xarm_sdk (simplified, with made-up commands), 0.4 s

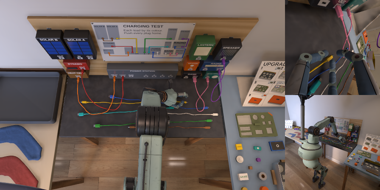R 580 -163 802, 24 -77 -59, -75 -53 39, 26, tips 0 -21 146, 18 10 147, -18 10 147. Base. Camera 172 38 1877, 35 3 -94, 9 -100 1
arm.set_servo_cartesian([580.4, -163.5, 802.3, 146.4, -44.9, -29.3])
arm.set_gripper_position(154)
arm.move_thumb(0.0, -21.0, 146.5)
arm.move_index(18.2, 10.3, 146.8)
arm.move_middle(-17.9, 10.3, 146.5)
base.move(0.0, 0.0, 0.0)

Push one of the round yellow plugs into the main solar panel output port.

arm.set_servo_cartesian([568.4, -172.5, 784.1, 145.6, -44.7, -30.0])
arm.set_gripper_position(155)
arm.move_thumb(0.0, -20.8, 146.4)
arm.move_index(18.5, 10.5, 147.0)
arm.move_middle(-18.0, 10.3, 146.5)
